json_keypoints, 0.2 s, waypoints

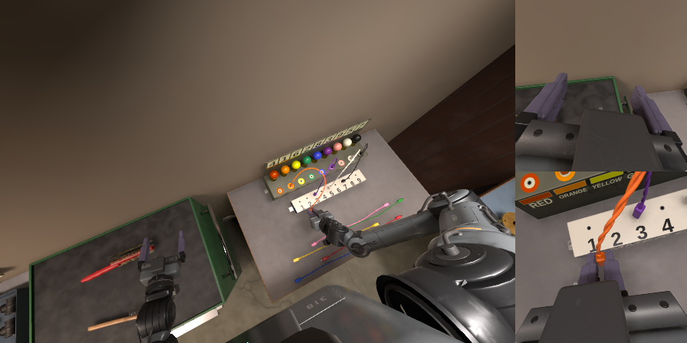R 232 -326 91, 59 -4 -81, -8 -100 -1, 13. L 351 247 365, 91 -12 -40, -21 -96 -18, 94. Base. Head -25 68. Camera 211 -24 1003, 33 -15 -93, -42 -91 0
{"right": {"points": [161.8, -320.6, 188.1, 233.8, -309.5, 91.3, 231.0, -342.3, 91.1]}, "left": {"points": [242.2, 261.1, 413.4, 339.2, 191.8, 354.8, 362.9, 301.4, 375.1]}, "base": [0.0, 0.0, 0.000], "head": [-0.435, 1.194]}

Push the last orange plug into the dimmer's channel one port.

{"right": {"points": [180.9, -300.5, 171.3, 265.0, -302.8, 85.2, 262.0, -322.6, 85.1]}, "left": {"points": [242.6, 261.3, 413.7, 339.0, 191.7, 354.5, 363.0, 301.4, 374.3]}, "base": [0.0, 0.1, 0.000], "head": [-0.433, 1.194]}
